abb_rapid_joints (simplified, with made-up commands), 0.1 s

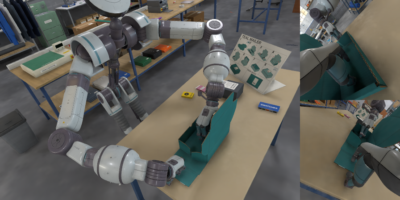R joints 65 51 -50 85 101 -74 -73, 678 -286 803, -2 6 -100, -2 100 6, 27, tips 24 25 134, 25 91 135, 9 54 93. L joints 105 38 -108 100 92 -32 -37, 675 9 823, 18 0 -98, -1 100 0, 46, tips 21 -12 153, 22 -103 154, 9 -54 93. Torso joints 476. Base. Camera 1049 -662 1673, -61 52 -60, 73 67 -17
T_ROB_R: MoveAbsJ [65.5,51.0,-50.1,84.7,101.3,-73.7,-73.4], v10, fine, tool0;
T_ROB_R: g_MoveTo 26.6;
T_ROB_R: Set_thumb [23.8,25.4,133.8];
T_ROB_R: Set_index [24.6,90.7,135.4];
T_ROB_R: Set_middle [8.6,54.2,92.9];
T_ROB_L: MoveAbsJ [104.9,38.0,-107.9,99.7,92.3,-31.6,-37.2], v10, fine, tool0;
T_ROB_L: g_MoveTo 45.9;
T_ROB_L: Set_thumb [21.1,-12.3,153.3];
T_ROB_L: Set_index [21.5,-102.9,154.4];
T_ROB_L: Set_middle [8.6,-54.2,92.6];
Set_torso [475.8];
Set_base [0.0,0.0,0.0];

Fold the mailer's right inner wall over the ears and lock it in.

T_ROB_R: MoveAbsJ [65.6,50.4,-50.2,83.6,101.0,-73.7,-74.1], v80, fine, tool0;
T_ROB_R: g_MoveTo 26.9;
T_ROB_R: Set_thumb [23.9,24.6,134.1];
T_ROB_R: Set_index [24.6,90.0,135.4];
T_ROB_R: Set_middle [8.6,54.3,92.3];
T_ROB_L: MoveAbsJ [103.6,37.4,-108.0,98.2,93.1,-31.3,-39.0], v150, fine, tool0;
T_ROB_L: g_MoveTo 49.8;
T_ROB_L: Set_thumb [23.4,-12.3,154.1];
T_ROB_L: Set_index [22.6,-110.5,154.6];
T_ROB_L: Set_middle [8.6,-54.1,92.6];
Set_torso [474.5];
Set_base [0.0,-0.1,0.0];
